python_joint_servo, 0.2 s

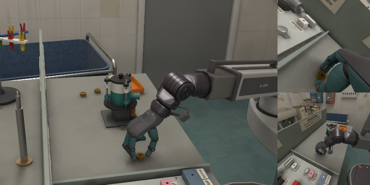R joints -33 101 90 -12 -65 20, 623 350 18, 0 0 -100, 97 26 0, 31, tips 15 25 122, 23 71 123, 6 70 123, -8 31 78, -18 32 70. Torso joints 474. Base. Camera 734 1309 667, -9 -90 -42, -100 8 4
arm.servo_j([-0.575, 1.755, 0.090, -0.203, -1.139, 0.345])
arm.gripper.move(0.031)
arm.move_thumb(0.015, 0.025, 0.122)
arm.move_index(0.023, 0.071, 0.123)
arm.move_middle(0.006, 0.070, 0.123)
arm.move_ring(-0.008, 0.031, 0.078)
arm.move_little(-0.018, 0.032, 0.070)
torso.move(0.474)
base.move(0.000, 0.000, 0.000)

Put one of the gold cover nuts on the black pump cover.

arm.servo_j([-0.576, 1.751, 0.090, -0.204, -1.134, 0.345])
arm.gripper.move(0.015)
arm.move_thumb(0.015, 0.033, 0.122)
arm.move_index(0.023, 0.061, 0.123)
arm.move_middle(0.006, 0.065, 0.123)
arm.move_little(-0.018, 0.032, 0.071)
